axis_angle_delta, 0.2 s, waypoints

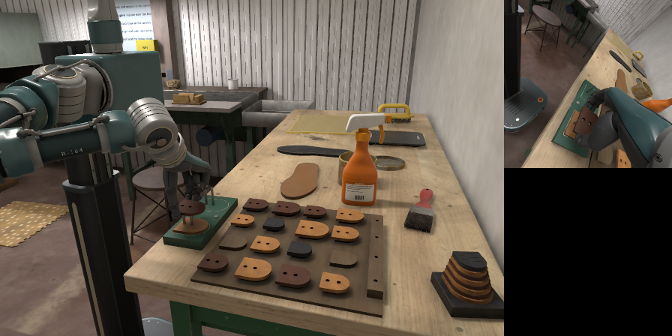R 334 -133 973, 0 -1 -100, -13 99 -1, 52, tips 15 12 124, 24 80 125, 7 80 125, -10 42 56, -22 41 51. Camera 781 -703 1314, -42 84 -35, 90 44 -3

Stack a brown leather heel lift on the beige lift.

position: 0.0 0.1 -1.9; gripper: 3.8; thumb: 0.1 1.2 -0.1; index: 0.0 -0.6 0.0; middle: 0.0 -0.6 -0.1; ring: 0.0 -0.1 0.0; little: 0.0 0.0 0.0
